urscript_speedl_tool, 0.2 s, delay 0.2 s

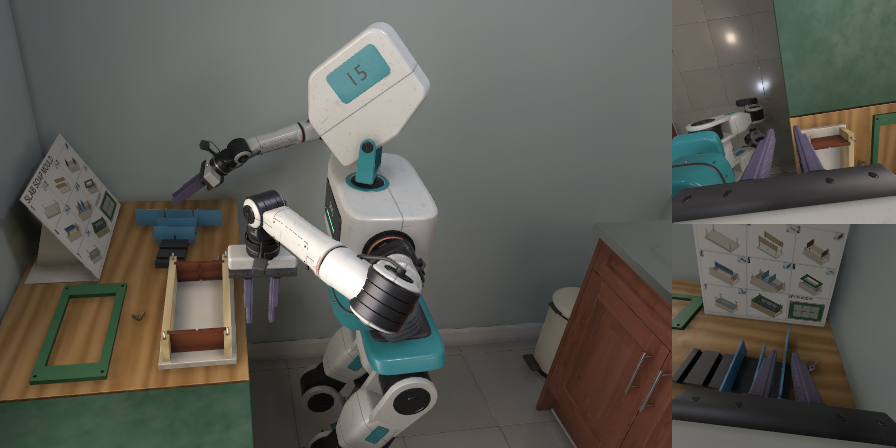R -437 895 1561, -76 64 -10, -12 0 99, 27. L -98 775 893, -3 100 4, -98 -2 -18, 34. Base. Camera 1004, 4 52 85, 100 -7 0

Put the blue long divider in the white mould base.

speedl(in_tool([-0.005, 0.001, 0.003, 0.00, 0.00, 0.00]), a=5) # right
rq_move(202) # right
speedl(in_tool([0.000, 0.000, 0.000, 0.00, 0.00, 0.00]), a=5) # left
rq_move(188) # left
set_base([0.000, 0.000, 0.00])
